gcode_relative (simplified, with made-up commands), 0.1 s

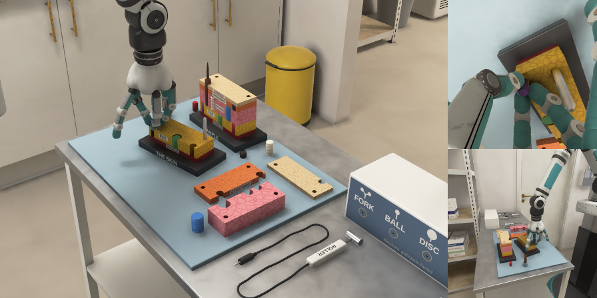R 496 -156 84, -1 1 -100, 0 -100 -1, 8, tips 0 -10 147, 89 -29 145, 8 11 146, -7 10 147, -89 -29 145. Base. Camera -431 -963 793, 70 46 -54, 55 -84 0

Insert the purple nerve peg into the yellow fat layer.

G91 G1 X0.0 Y0.0 Z0.0 A0.0 B0.0 C0.0 S0.0
M100 (thumb) 0.0 -6.0 4.0
M100 (middle) 2.8 3.9 2.9
M100 (ring) -4.2 5.7 4.8
